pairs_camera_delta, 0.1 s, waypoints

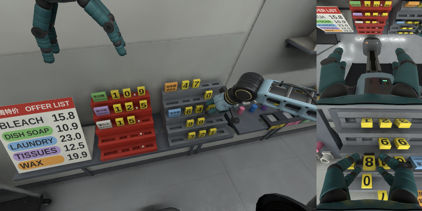R 250 15 626, -9 32 94, -98 16 -14, 41, tips 18 -29 131, 19 28 131, -19 28 132, -19 -28 131. L -141 -113 274, 0 66 75, 98 -15 13, 112, tips 19 66 131, 19 -66 131, -19 -66 131, -19 66 131. Base. Head -11 49. Camera 1451, 0 -66 -75

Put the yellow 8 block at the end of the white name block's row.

R: position x=+0 y=+3 z=+4 rotation rx=+0.2 ry=+0.5 rz=-0.4 grip=+1 thumb thumb_x=+0 thumb_y=+0 thumb_z=+0 index index_x=+0 index_y=+0 index_z=+0 middle middle_x=+0 middle_y=+0 middle_z=+0 ring ring_x=+0 ring_y=+0 ring_z=+0 | L: position x=+0 y=+0 z=+0 rotation rx=+0.1 ry=+0.0 rz=+0.0 | base forward=+0 left=+0 turn_left=+0.0 | head pan=+0.0 tilt=-0.1
